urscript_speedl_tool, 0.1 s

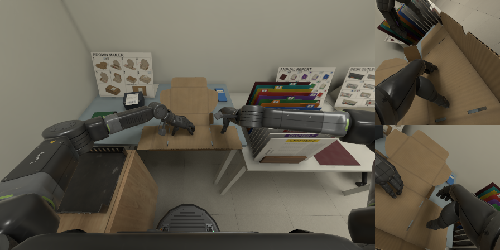R 168 467 415, -12 98 13, -2 -13 99, 78, tips 15 1 125, 21 94 126, 4 95 126, -13 96 122, -28 96 107. L -28 571 433, 0 99 12, -100 1 -9, 96, tips 14 8 124, 21 -101 126, 2 -104 125, -13 -104 122, -28 -102 103. Base. Head 0 49. Camera 585, 0 75 66, 100 0 0

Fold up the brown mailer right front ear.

speedl(in_tool([-0.202, -0.130, 0.017, 0.11, 0.19, -0.10]), a=5) # right
rq_move(50) # right
set_thumb([0.003, -0.053, -0.017]) # right
set_index([0.000, 0.027, -0.017]) # right
set_middle([0.000, 0.000, 0.000]) # right
set_ring([0.000, 0.000, 0.000]) # right
set_little([0.002, -0.025, 0.002]) # right
speedl(in_tool([0.004, -0.004, -0.003, 0.00, 0.00, 0.00]), a=5) # left
rq_move(0) # left
set_thumb([0.000, 0.000, 0.000]) # left
set_index([0.000, 0.000, 0.000]) # left
set_middle([0.000, 0.000, 0.000]) # left
set_ring([0.000, 0.000, 0.000]) # left
set_little([0.000, 0.000, 0.000]) # left
set_base([0.000, 0.000, 0.00])
set_head([0.00, 0.00])
